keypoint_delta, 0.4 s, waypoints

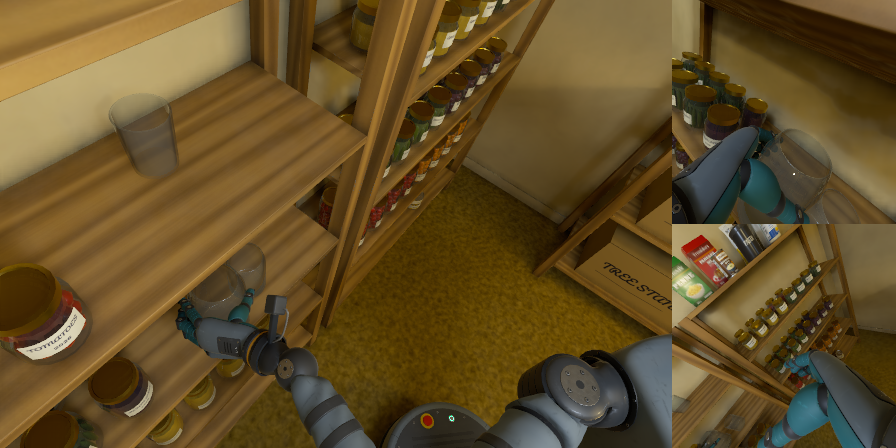R 626 306 414, -91 41 -3, 7 23 97, 96, tips 15 -12 123, 21 106 124, 4 106 125, -13 107 122, -28 104 102. L -114 700 309, -21 53 82, 97 0 25, 96, tips 14 11 123, 21 -107 124, 3 -99 125, -13 -98 122, -28 -96 107. Camera 1708, 12 81 57, 99 -14 0

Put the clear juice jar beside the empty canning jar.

R500500500500500501500500501 L468531522495498496518496511t502461504i499522505m501513500r501505501l500500500
